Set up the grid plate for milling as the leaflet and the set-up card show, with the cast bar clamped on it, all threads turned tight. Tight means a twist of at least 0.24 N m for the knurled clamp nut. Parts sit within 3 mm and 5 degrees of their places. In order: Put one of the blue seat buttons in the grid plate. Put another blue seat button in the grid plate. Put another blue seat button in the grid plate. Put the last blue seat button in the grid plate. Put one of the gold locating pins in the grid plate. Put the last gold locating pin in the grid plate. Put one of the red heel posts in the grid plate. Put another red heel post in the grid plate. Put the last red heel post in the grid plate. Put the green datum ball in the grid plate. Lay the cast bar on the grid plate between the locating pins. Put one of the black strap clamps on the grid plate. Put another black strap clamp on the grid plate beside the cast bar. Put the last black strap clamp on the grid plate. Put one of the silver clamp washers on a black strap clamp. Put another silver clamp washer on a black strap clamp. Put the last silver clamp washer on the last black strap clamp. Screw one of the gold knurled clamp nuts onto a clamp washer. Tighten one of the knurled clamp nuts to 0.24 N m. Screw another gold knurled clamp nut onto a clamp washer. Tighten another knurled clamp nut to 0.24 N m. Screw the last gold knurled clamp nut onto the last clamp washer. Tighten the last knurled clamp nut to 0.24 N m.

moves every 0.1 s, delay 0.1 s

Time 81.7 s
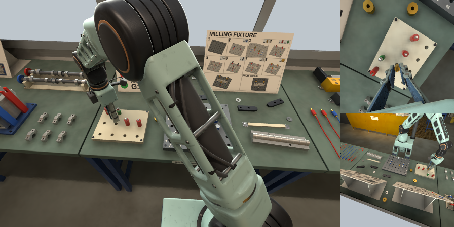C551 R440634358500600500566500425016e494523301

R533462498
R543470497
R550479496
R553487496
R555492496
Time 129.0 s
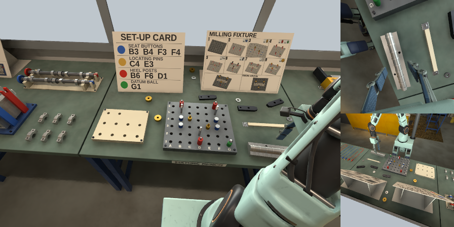C551 R609640325500600500513500599070e561508285

R500512500500499500500
R500518500
R500520500
R501517500
R500511500500500500495
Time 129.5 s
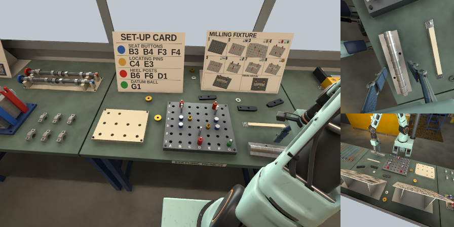C551 R609648325500600500512500599070e566511289

R500506499
R500503500
hold
hold
R500500500500500500481
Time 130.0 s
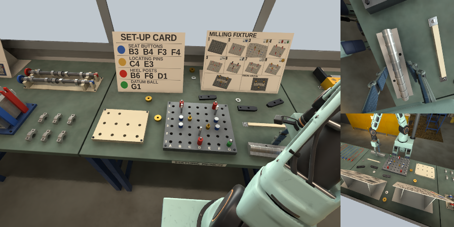C551 R610651325500600500512500599065e567511290

hold
hold
hold
R500499500
R500495500
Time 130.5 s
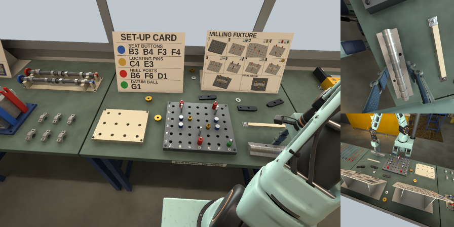C551 R610651325500600500512500599057e567511290

R499488500
R497476502
R493467503
R486461506500499500500
R479462509
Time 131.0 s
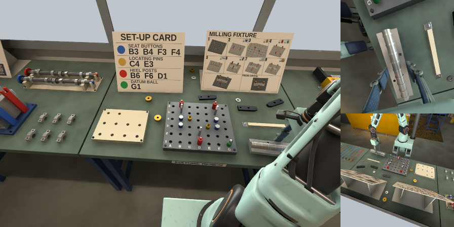C551 R607640325500600500512500599057e559506284

R469468513500499500500
R461474516
R456480518500499501500
R453485520500498501500
R453491520
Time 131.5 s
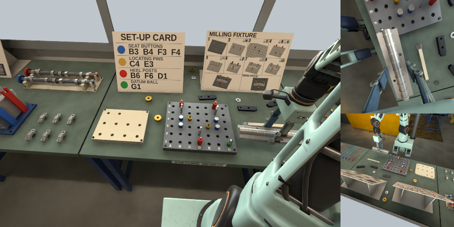C551 R588626333500600500511500599057e547502276

R451494521
R450496520500499501500
R450497521501498501500
R452498520
R451498521500499501500
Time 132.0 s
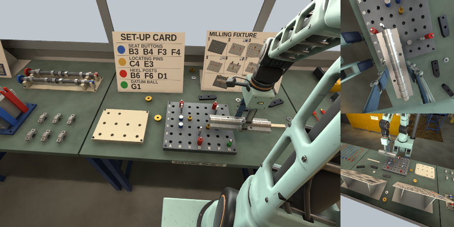C551 R562625344500600500508500600057e542502277

R451498520500499501500
R453499520
R459503517501499501500
R467508514
R476513510500499500500
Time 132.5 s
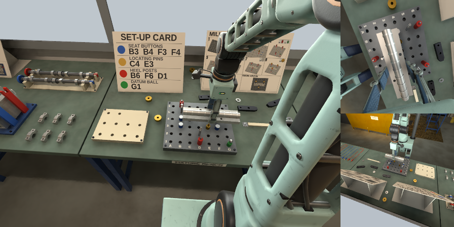C551 R537626354500600500507500600057e539504285

R486515506500499500500
R494513503
R499509500
R500503500
R500499500
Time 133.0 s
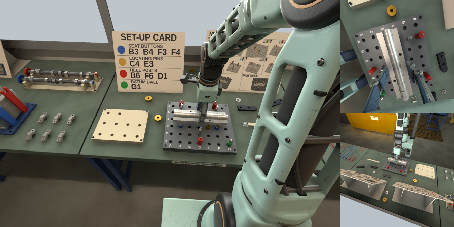C551 R532634356500600500506500600057e538506291

hold
hold
R501498499
R502500500500499500500
R502502500
R501503500
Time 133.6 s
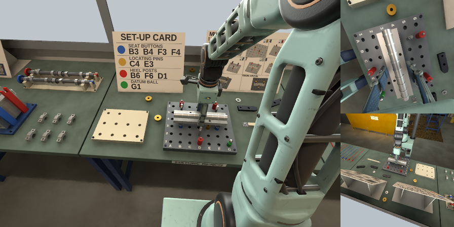C551 R532635357500600500505500600057e538506291

R500503499
R500503500
R500503500
R500503500
R500502499
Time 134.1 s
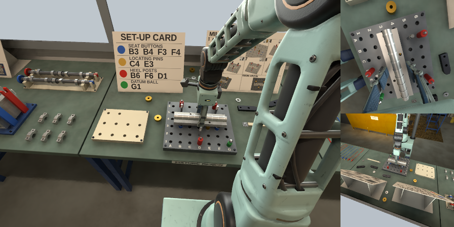C551 R532638357500600500505500600057e538507293

R500502499
R500501500
hold
R500500500500500500500
hold
hold
R500498500
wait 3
R500500500500500500510
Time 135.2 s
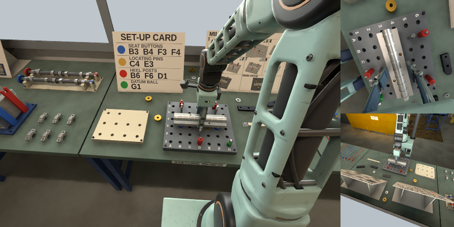C551 R532639357500600500505500600057e538507294

R500500500500500500506
hold
hold
R500498500
R500491499
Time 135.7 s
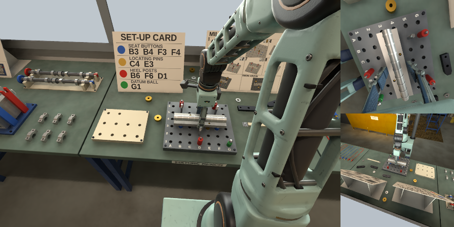C551 R532639357500600500505500600063e538507294

R501482500
R504472501
R512469505
R526475511
R539485517
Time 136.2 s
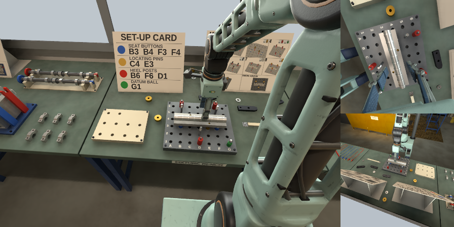C551 R538626359501600500505500600063e540505287

R548494520
R551499521
R552500522
R551501521500500500477
R552502521
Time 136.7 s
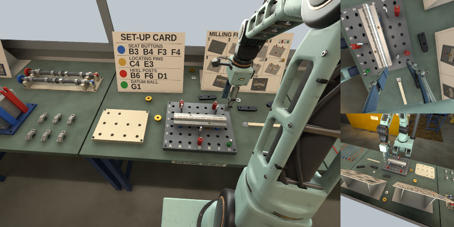C551 R564624371499600499505501600063e549509297

R553504521
R552508521
R549515521
R543525519
R535532515
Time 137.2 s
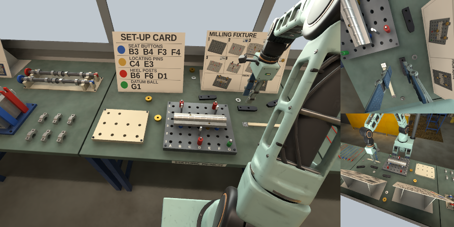C551 R591631382499600499505501600040e562521310

R523535510
R511531505
R504523502
R501514500
R500506500
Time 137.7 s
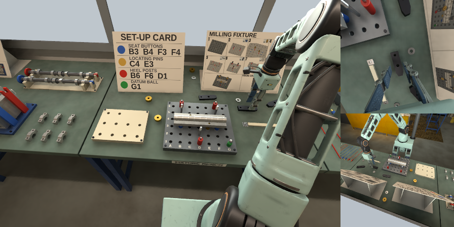C551 R598645384499600499505501600040e568529316

hold
hold
R498506501500501499500
R498511501
R498513501
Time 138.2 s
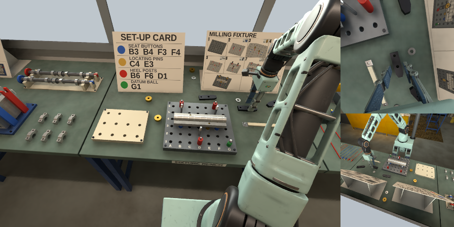C551 R597648385500600500506500600040e567530317

R500511500501500500495
R500508500
hold
hold
R500500500500500500485
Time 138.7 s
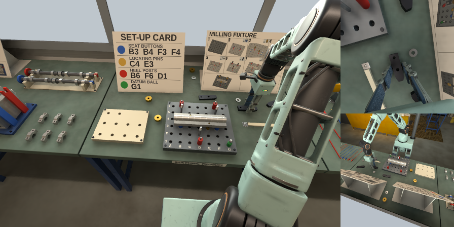C551 R597651385500600500506500600035e568531318

hold
hold
hold
R500499500
R500494500500502500500
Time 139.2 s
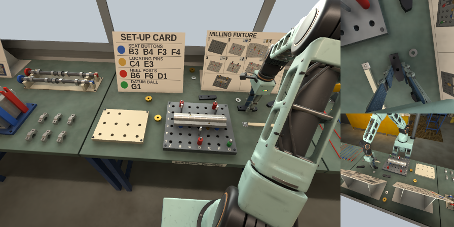C551 R597651385500600500506500600028e568531318

R499486500500505500490
R496474500500510500500
R492465499500515500500
R485462498500517500500
R478465498500518500500
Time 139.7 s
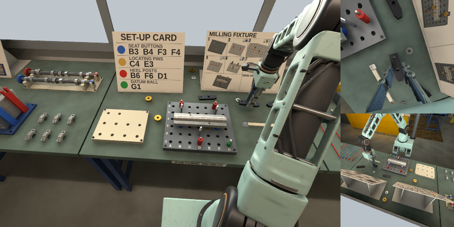C551 R594638384500600501526499596028e562524313

R471470497500519500500
R465475496500519501500
R462480495500519501500
R460485495499519501500
R459490495499519500500
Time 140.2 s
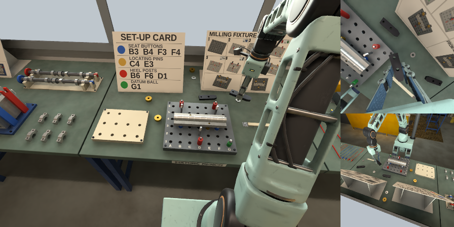C551 R575625382500600501559499581028e550516307

R458493495500519500500
R458495495500519501500
R457497495500519501500
R458498496500519501500
R457499495500519501500
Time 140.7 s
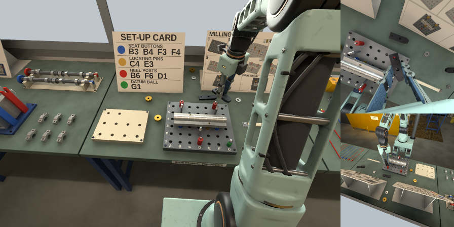C551 R552623379501600500584499555028e540511302

R457499495500519501500e479497495
R458500495500519501500
R457499495500519500500
R457500495500519500500
R457500495500519501500
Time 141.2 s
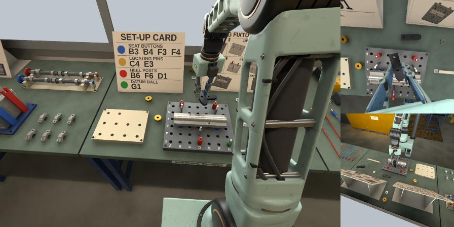C551 R529623376501600501598499522028e529510299

R459502496500518501500
R466505496500516501500
R474509497500513501500
R485511498500509501500
R493511499500505500500
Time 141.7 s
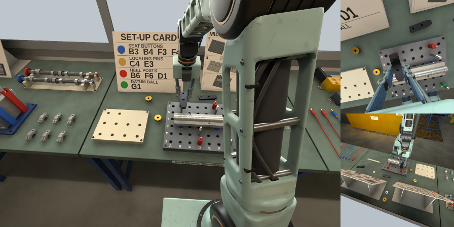C551 R513627374500600500600500495028e523511299

hold
R500501500
hold
hold
R500500500
R501501499499500501500
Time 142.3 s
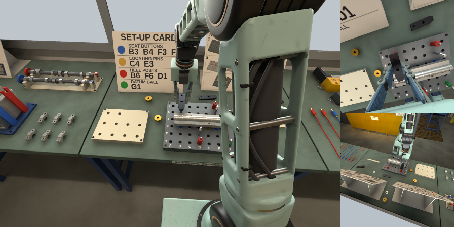C551 R513629374501600500600499494028e522512300

R502503499498500501500
R502504500
R500505500
R500505499
R500505499
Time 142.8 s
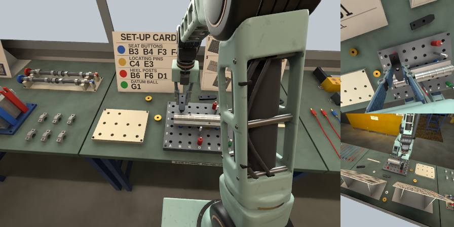C551 R513631374500600499600500494028e522513302

R500504500
R500504500
R500505500
R500505500
R500504500
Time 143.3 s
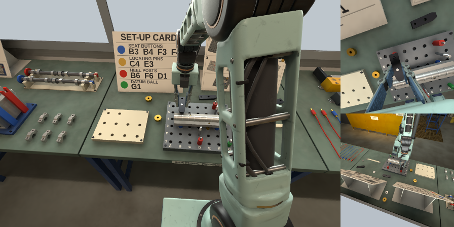C551 R513634374500600499600500494028e522513303

R500504500
R500504500
R500504500
hold
R500502500
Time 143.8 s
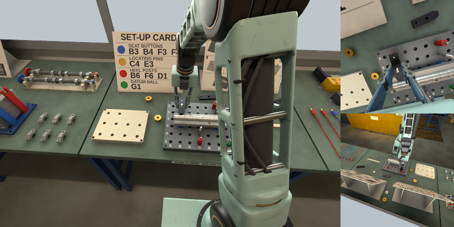C551 R513636374500600499600500494028e522514304

hold
hold
R500502500500500500510
R500500500500500500507
R500494500
R501486500500501500500
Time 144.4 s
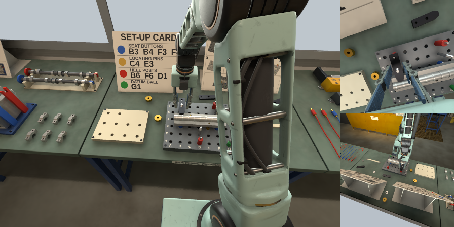C551 R513635374500600499600500494038e522514304

R503481502500507500500
R506480505500513500500
R511483509500516500500
R517487513500518500500
R520492516500518500500
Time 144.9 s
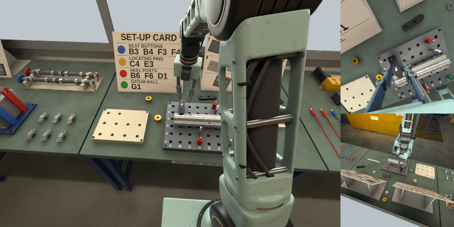C551 R518626378500600499596500471035e523512302

R521496517500518500500
R521499517500518500500
R522499517500518500500
R521500518500518500500
R522501517500518499505
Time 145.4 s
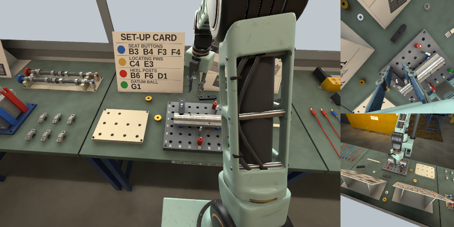C551 R529624387499600498580500441035e524517309

R521502517501518499500
R521502517501518500500
R521504517501518500500
R521506517500518500500
R520510516500518500500
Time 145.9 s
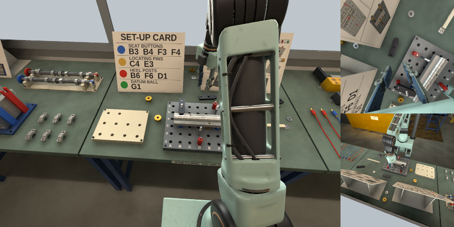C551 R541626397500600499556499417040e526523317

R519513515501518499500
R517517513501518499500
R513520511501517500500
R510523508501517500500
R508523506501517500500
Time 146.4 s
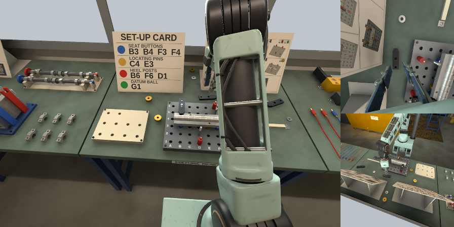C551 R549636403500600499525499403040e528531325

R504520504501514500500
R502518502500512500500
R501514500500508500500
R500510500501504500500
R500504500
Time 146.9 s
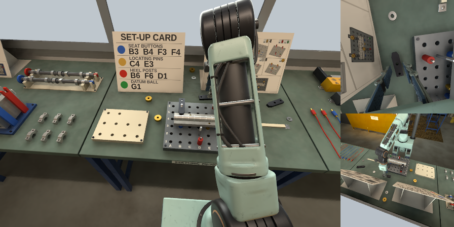C551 R550645404500600500506500400040e527536329

hold
R500500500
hold
R500501500
R500506500499501499500
R500512499
R500514500
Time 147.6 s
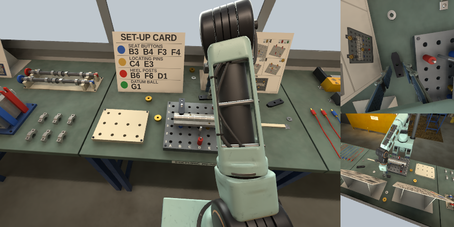C551 R550647404500600499505499400040e526537330

R500513499500500500495
R500508500
R500503500
hold
R500501500500500500485
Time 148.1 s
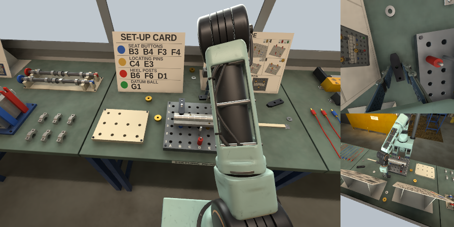C551 R550651404500600499505499400035e527539331

hold
R500500500
hold
R500499500
R500494500500498500500
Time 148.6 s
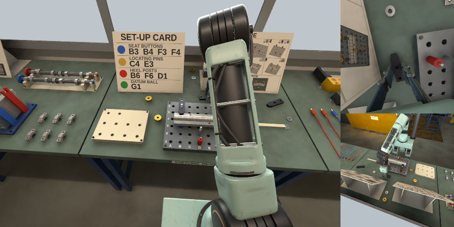C551 R550651404500600499505499400028e527539331

R500486499500495500500
R500475498500490500500
R499468495500486500500
R497464490500483500500
R495465485500481500500
